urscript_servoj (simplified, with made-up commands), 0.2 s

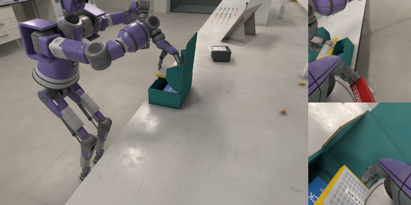R joints 111 9 -68 76 39 -99 49, 632 -15 1043, -1 -25 -97, 100 0 -1, 80, tips 15 0 125, 21 94 126, 4 95 126, -12 90 121. L joints 92 78 -42 125 107 -80 -14, 386 230 1068, -3 6 -100, -47 88 7, 71, tips 15 -9 125, 20 -96 127, 4 -93 125, -13 -93 122. Torso joints 414. Base. Camera 920 -931 1479, -31 77 -55, 93 36 -2
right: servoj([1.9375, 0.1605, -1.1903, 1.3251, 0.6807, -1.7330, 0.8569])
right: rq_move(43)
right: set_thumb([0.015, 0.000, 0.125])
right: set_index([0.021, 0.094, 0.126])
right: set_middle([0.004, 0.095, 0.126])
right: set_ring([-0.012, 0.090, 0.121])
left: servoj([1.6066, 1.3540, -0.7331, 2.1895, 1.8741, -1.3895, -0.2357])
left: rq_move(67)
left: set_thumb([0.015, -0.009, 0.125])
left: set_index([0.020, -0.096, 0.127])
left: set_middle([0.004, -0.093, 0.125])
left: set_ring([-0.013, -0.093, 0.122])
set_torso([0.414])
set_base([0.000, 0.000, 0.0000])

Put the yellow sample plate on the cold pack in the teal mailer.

right: servoj([1.9266, 0.1514, -1.2084, 1.2849, 0.6664, -1.6812, 0.8536])
right: rq_move(83)
right: set_thumb([0.015, 0.020, 0.125])
right: set_index([0.020, 0.080, 0.127])
right: set_middle([0.004, 0.087, 0.126])
right: set_ring([-0.012, 0.089, 0.121])
left: servoj([1.6087, 1.3565, -0.7301, 2.1904, 1.8784, -1.3898, -0.2357])
left: rq_move(107)
left: set_thumb([0.015, -0.030, 0.123])
left: set_index([0.020, -0.091, 0.128])
left: set_middle([0.004, -0.083, 0.124])
left: set_ring([-0.013, -0.089, 0.122])
set_torso([0.413])
